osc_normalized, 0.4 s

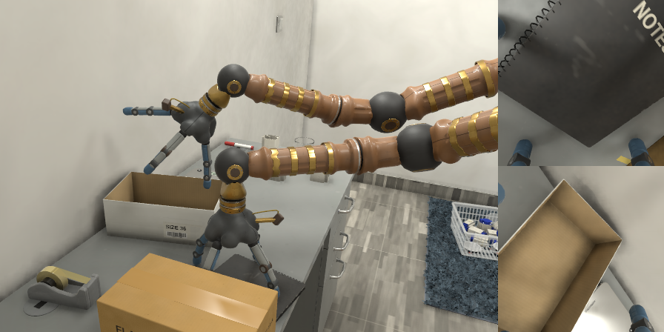R 1022 45 236, 65 16 -74, 24 -97 0, 195, tips 0 -110 179, 146 0 158, 0 110 179, -146 0 157. L 749 191 18, -2 4 -100, -98 21 3, 195, tips 0 121 174, 109 0 178, 0 -110 178, -107 0 179. Camera 409 954 669, 34 -85 -40, -92 -38 3

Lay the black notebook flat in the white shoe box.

[0.000, 0.001, 0.000, 0.000, 0.000, 0.000, -1.00, 0.000, 0.000, 0.000, 0.000, 0.000, 0.000, 0.000, 0.000, 0.000, 0.000, 0.000, 0.000, 0.000, 0.002, -0.002, 0.000, 0.000, 0.000, -0.77, 0.000, -0.036, 0.009, -0.131, 0.001, 0.023, 0.000, 0.152, 0.022, 0.132, 0.000, 0.025]
